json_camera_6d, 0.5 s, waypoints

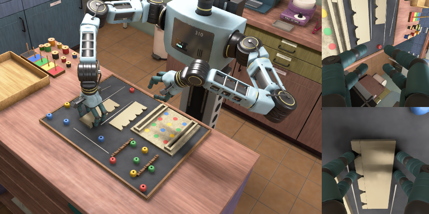R -279 37 1306, -8 74 67, -79 -45 41, 66, tips 19 -41 131, 19 41 131, -19 41 131, -19 -41 131. L -15 -68 1219, -62 20 76, -50 -84 -19, 26, tips 19 21 131, 19 -21 132, -19 -21 132, -19 21 131. Base. Camera 949, 8 -74 -67
{"right": {"position": [-0.279, 0.037, 1.306], "rotation": [-0.605, 0.500, -0.620, -0.792, -0.454, 0.407], "gripper": 0.066, "thumb": [0.019, -0.041, 0.131], "index": [0.019, 0.041, 0.131], "middle": [-0.019, 0.041, 0.131], "ring": [-0.019, -0.041, 0.131]}, "left": {"position": [-0.015, -0.068, 1.219], "rotation": [-0.605, 0.497, -0.622, -0.502, -0.845, -0.186], "gripper": 0.026, "thumb": [0.019, 0.021, 0.131], "index": [0.019, -0.021, 0.132], "middle": [-0.019, -0.021, 0.132], "ring": [-0.019, 0.021, 0.131]}, "base": [0.000, 0.000, 0.000]}

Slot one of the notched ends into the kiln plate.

{"right": {"position": [-0.279, 0.039, 1.308], "rotation": [-0.605, 0.500, -0.620, -0.793, -0.454, 0.407], "gripper": 0.046, "thumb": [0.019, -0.035, 0.131], "index": [0.019, 0.035, 0.131], "middle": [-0.019, 0.035, 0.131], "ring": [-0.019, -0.035, 0.131]}, "left": {"position": [-0.015, -0.068, 1.219], "rotation": [-0.605, 0.497, -0.622, -0.503, -0.844, -0.186], "gripper": 0.026, "thumb": [0.019, 0.021, 0.131], "index": [0.019, -0.021, 0.132], "middle": [-0.019, -0.021, 0.132], "ring": [-0.019, 0.021, 0.132]}, "base": [0.000, 0.000, 0.000]}
